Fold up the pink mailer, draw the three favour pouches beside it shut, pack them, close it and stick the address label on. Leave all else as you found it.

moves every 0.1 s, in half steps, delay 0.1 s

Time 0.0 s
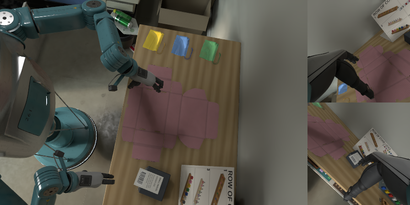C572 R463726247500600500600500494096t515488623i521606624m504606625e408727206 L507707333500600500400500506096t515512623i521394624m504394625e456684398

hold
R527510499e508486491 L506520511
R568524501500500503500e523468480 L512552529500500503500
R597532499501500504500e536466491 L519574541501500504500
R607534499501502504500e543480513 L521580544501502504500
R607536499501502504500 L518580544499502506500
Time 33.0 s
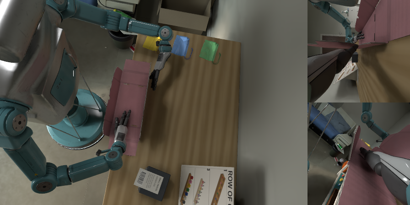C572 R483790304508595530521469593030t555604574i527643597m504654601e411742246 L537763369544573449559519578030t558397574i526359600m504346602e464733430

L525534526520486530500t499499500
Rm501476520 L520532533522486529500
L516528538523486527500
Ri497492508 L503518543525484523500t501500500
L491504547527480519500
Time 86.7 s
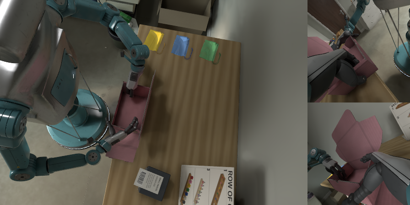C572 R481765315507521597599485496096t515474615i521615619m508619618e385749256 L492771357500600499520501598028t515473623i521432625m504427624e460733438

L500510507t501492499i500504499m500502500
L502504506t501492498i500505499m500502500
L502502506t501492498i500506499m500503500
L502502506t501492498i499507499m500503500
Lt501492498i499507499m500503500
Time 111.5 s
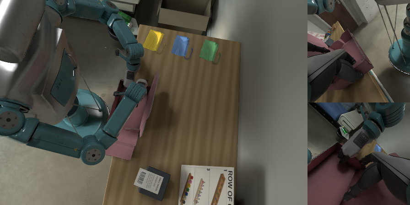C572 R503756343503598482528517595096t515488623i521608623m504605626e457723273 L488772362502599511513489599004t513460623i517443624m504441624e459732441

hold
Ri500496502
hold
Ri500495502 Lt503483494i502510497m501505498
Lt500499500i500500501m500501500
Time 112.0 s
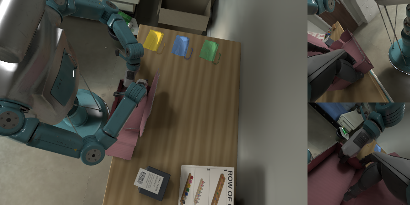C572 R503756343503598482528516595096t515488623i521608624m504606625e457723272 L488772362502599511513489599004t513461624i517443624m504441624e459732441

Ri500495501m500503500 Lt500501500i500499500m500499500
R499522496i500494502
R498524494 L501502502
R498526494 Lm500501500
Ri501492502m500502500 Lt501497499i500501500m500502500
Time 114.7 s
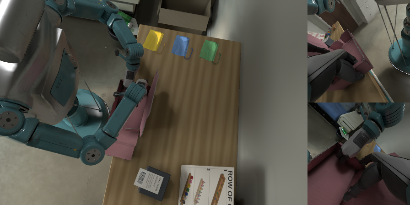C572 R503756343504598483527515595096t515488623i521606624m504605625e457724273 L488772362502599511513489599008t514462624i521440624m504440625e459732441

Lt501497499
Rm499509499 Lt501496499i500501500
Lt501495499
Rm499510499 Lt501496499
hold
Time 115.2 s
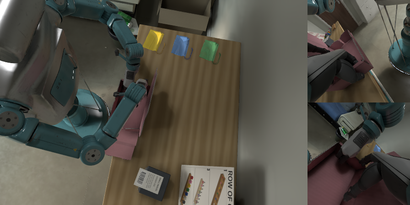C572 R503756343504598483527515595096t515488623i521606624m504605625e457724272 L488772362502599511513489599008t513463624i521440624m504440625e459732441

R496540488480502507500 Lt501498499i500499500
Rm499510498 Lm500502499
Lt501499500i500498500
R497528490 Lt500497500i500499500m500503499
R497502490m499510498 Lt501494499i500502500m500504499
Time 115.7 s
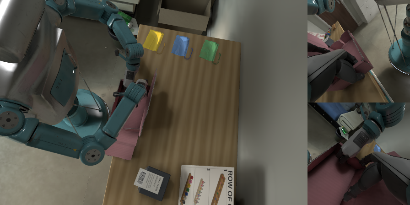C572 R503756343504598483528515595096t515488623i521606624m504606626e457724272 L488772362502599511513489599009t513463624i521439624m504440626e459732441

R496476488
R491454484490500503500i500488503m500507498 Lt500497499i500501500
R478444471500502500500i499509498m501496501 Lt500498499i500499500m500503499
R457466440512506499500i499513497m501492501 Lt500499499
R440486418519508498500i500511497m500493501 L502502499498500501500t500499500m500502499
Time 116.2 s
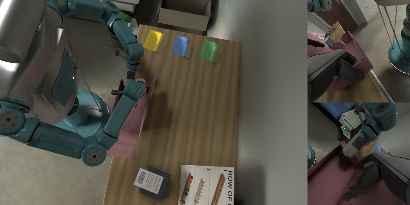C572 R500748339502598478528521594096t515488623i521594627m504614624e459720270 L488772362502599511513489599008t513462624i521440625m504440626e459732441

R431494407523508497500i500506498 L502502499496502501500t500499500i500501500m500501500
R430494408523508497500 L504504499491506502500t500499500i500499500m500499500
R430496408523508497500 L506506501491508502500t500501500m500498500
R430498408523506497500 L506506501491508502500t500502500i500497500m500497500
R431498407525506496500 L504506499491506502500t500503500i500497500m500497500
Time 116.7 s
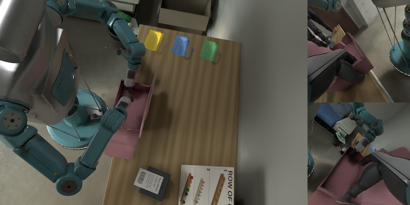C572 R484745317504600497535501593096t515488623i521606624m504607625e436726243 L489773362501600506517494598010t513464624i521439625m504439626e458733442

R441498422520506497500 L503506500492506503500t501509500i500492501m500493500
R466498455e427498473 Lt501514500i500487501m500489500
R490500487503502500500e475538519 L503502500t501515500i500486500m500488499
Re496560544 Li500492500
Re500560550 Li500498500
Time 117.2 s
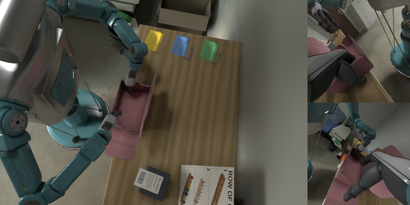C572 R472745302507599511539487591096t515488623i521606624m504607625e412725230 L490774362500600500521500598036t514477624i521425625m504427626e458733442

Re501558554 Lt501502500i500501500
Re503556560
R491504492503502500500e483544543 L500488500t501504500i500498500m500497500
R461514462510506497500e420516503 L500446500500498500500t500509500i500492500m500492500
R431526439516508495500e358498482 L500408500500496500500t500512500i500488500m500488500
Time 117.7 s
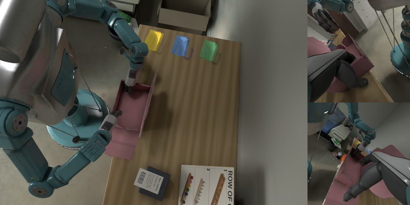C572 R472745301507599512540486591096t515488623i521606624m504607625e411739243 L490773362499600501521500598045t515483624i521423625m504423625e458733442

R416538436517510492500e328492498 L498390497500494500500
R415550444517512492500e329492530 L500402487500490500500
R417556447517512492500e338488555 L510442457500478500500
R418562449516512491500e358484571 L515480428500466500500t500501500
R422570451514512492500e385482577 L519504415501462502500
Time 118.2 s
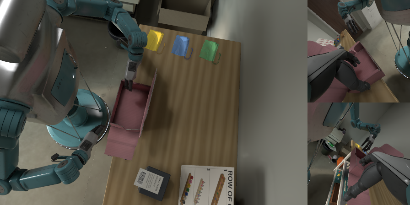C572 R453755287515595526546470583096t515488623i521606624m504607625e370738246 L491750358500600500511500599068t515494624i521411625m504411625e465726440

R432580457512510493500 L516526422500466500500
R444590462512508493500 L513562447499476498500
R457586470511506494500 L506596475499488498500
R478552484 L502612493
L500604500
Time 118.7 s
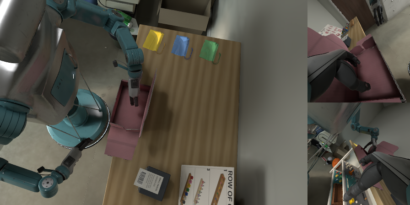C572 R436775276524590536550456575096t515488623i521606624m504607625e350735263 L494761342499600501487499599069t515495624i521411625m504411625e465733428

L498568501
R500500500 L498534501
L498520501
L500524503
L500526503m500498501
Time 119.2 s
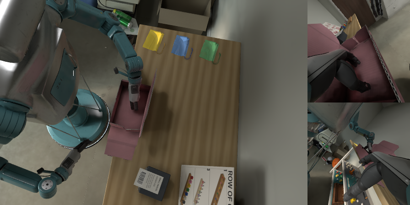C572 R435777276525590536550456574096t515488623i521606624m504607625e350735264 L494775342500600500486500599069t515496624i521412625m504412625e461737428

Li500498500
Lm501498501
Lt500497500i500497500m501497501
hold
Li500496500
Lt500496501m500496502
R506500498 Li499496500
Li499496500m500495502
R503500498 L496526505502500503500t499495501i499500500
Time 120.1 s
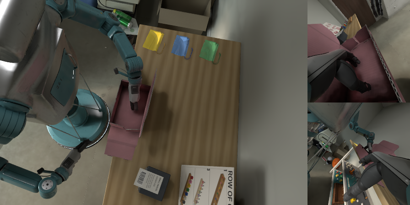C572 R436777275524590536550456574096t515488623i521606624m504607625e350736263 L495775341501600499486501599071t516497624i521410625m505413625e461737428

Li500502500
Lt499494500m500494501
Ri500499501 Lt500497500m500497501
Rt509505502i500503499m500501500 L498526504t500493500i500504500m500500501
Rt540530500i502512494m500509499 Lt500489500i500507500m500502500
Rt558560485i504528483m500524495 Lt500487500i500508500m500502500
Rt547583465i505533476m501539482 Lt500486500
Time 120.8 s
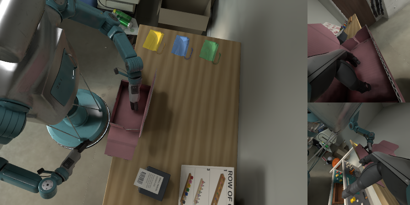C572 R436777275524590536550456574096t530495625i521609623m504610625e350736263 L495775341500600499486501599069t515497624i521413625m504413625e461737428

Rt505586453i504524481
Rt483559465m500519485 Lt500486500
Ri501504496m500509491
Rt489511492i500503496
R503502500t494505497i500503496 Lt500488500i500505500
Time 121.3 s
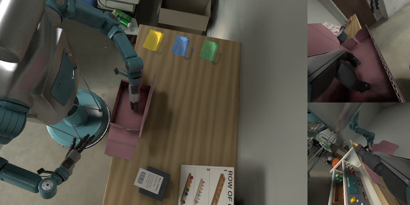C572 R436777275524590536550456574032t562599577i527641600m504651604e350736263 L495775341500600500486500599066t515495624i521414625m504413625e461737428

R508530501502500499500t496503499 Lt500492500i500503500m500501500
R514572502506500495500t498501501 Lt500495501i500501501m500500501
R518600501508500494500 Lt500496501i500500501m500499501
R524604502508500494500t501499500 Lt500497500
R538580504506498495500t499501500 L498526507t500498500i500499500
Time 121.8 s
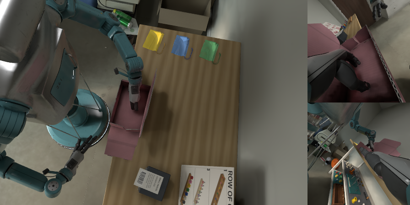C572 R438790276527588540549452573029t556604575i526641600m504653602e355740265 L495775341500600500486500599065t515494625i521414626m504414625e461737428

R556548505t499501500 Lt500499500
R569522505500496500500 Li500498500m500498500
R571506504498496501500t501500500
R552484503498496501500t501500500
R527460502 Lt500500501
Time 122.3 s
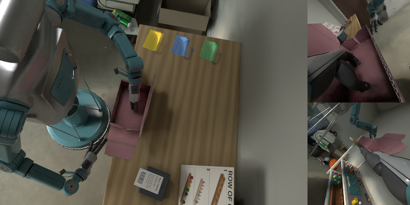C572 R452801277528586543546448572028t556604574i526641600m504653602e371748264 L495775341500600499486501599066t515494624i521414626m504413625e461737428

R518448504t501500500
R524446505t499500500
R533452510502496499500
R539458515502490499500t499500500i501503496
R548464516502484499500t501500500 Lt500499500i500499500
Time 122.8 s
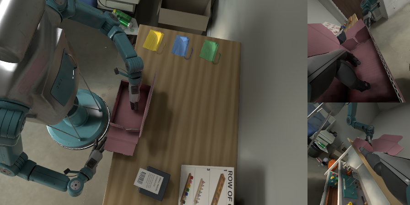C572 R459790278527586543545449574027t557603574i526641600m505650605e374748261 L495775341500600500486500599066t515494625i521414626m504412625e461737428

R555472513501480502500t498501500m499504495 Lt500498500m500500501
R557478509501478502500t499501500i500503496m498505495
R555478506500478500500m498505495
R548470504500480500500m499504495 Lt500499500
R540460500500482500500t501499500m499504495 Lm500499500
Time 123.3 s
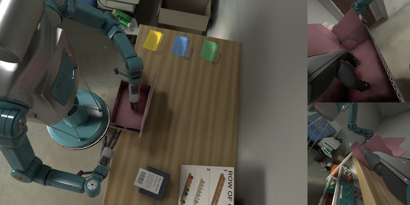C572 R472782282519586548531449580028t556604574i527642599m504653602e391748254 L495775341500600500486500599066t515494625i521414626m504413625e461737428

R533452497500486500500t501500500m500503496 Li500498500
R529448498498488501500t500500501i500502498m500502498
R524446499498490501500t499500500i500502497m500501499
R520446500498490501500 Lt500500499
R516462501498494501500t499500500i500501498
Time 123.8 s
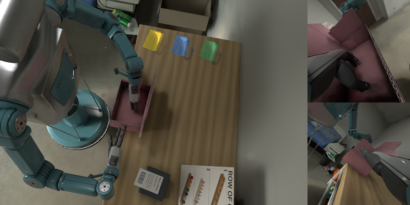C572 R480770282512586549520449584031t557603574i527643598m504656599e404745249 L495775341500600500486500599066t515494625i521414625m504412625e461737428

Rt498501500i501500500m501500499
R503498500t500501500i500500501 Lt500500501
Rt499500500m501499501
Rt501500500m500499501
Ri500500499m500500499
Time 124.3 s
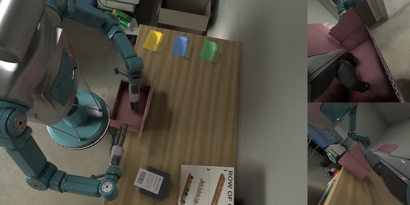C572 R481764282510586549518450585030t556604574i527644597m504654601e407744248 L495775341500600499486501599066t515494624i521414625m504412625e461737428

Ri500501498m500500499
R503504500i500500499m500502496
Rt501500500m500502496
Rt500499500i500499501m500503495
R501502502t501500500m500502495
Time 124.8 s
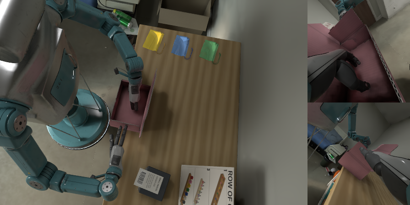C572 R481765282511586549518450584029t557604574i527644596m504652604e407744248 L495775341500600500486500599066t515494624i521414625m504412625e461737428

Rt496501500m500503494
Rt492503500m500503493
Rt500500501i500500501m500500501
Rt514489506i499494507m500496505
Rt525462523i497484516m500488512
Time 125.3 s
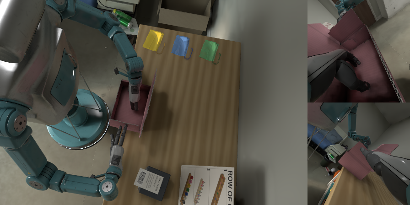C572 R481765282510586549518450585030t554604574i527644597m504655599e407744248 L495775341500600500486500599066t515494624i521414625m504412625e461737428

Rt511433539i495470523m500470521
Rt473414544i496470520m500460520
Rt441420528i497478512m500468513
Rt451448510m500481505
Rt470473498m500490501
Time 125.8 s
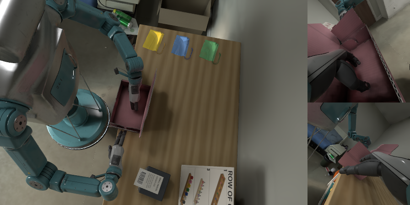C572 R481765282510586549518450585081t547515625i522609623m504613624e407744248 L495775341500600500486500599066t515494624i521414625m504412625e461737428

Rt488489497m500493500
hold
Rm499499500
Rm499501500
R503496500t499504501i500497501m500495500
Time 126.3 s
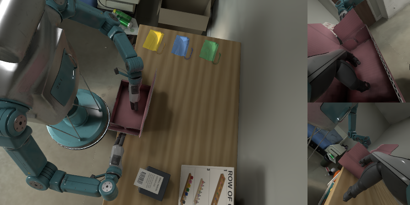C572 R481765282510587549518450585096t516488623i521606624m504602625e407744248 L495775341500600500486500599066t515494624i521414625m504412625e461737428

R502480503502500499500t499510501i500491501m500490500
R503466508504500499500t500511501i500489501m500488500
R504462512507500500500t500513500i500488500m500488500
R505464516509500498500t500512500i500489500m500488500
R508470524508500497500t500512500i500489500m500488500
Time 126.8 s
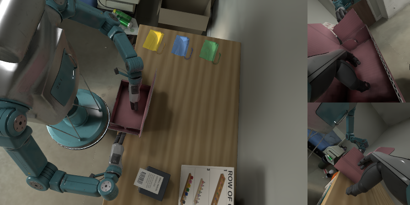C572 R481758284511585552518447583072t515502624i521591626m504586625e408744248 L495775341500600500486500599066t515494624i521414625m504412625e461737428

R510476530506500498500t500513500i500489500m500488500
R509484536504500499500t500512500i500489500m500495500
R509490536507500500500t500506500i500493500
R510498533509500498500t501508499i500494499m500496499
R510504530512500499500t502521496i500486497m500491498
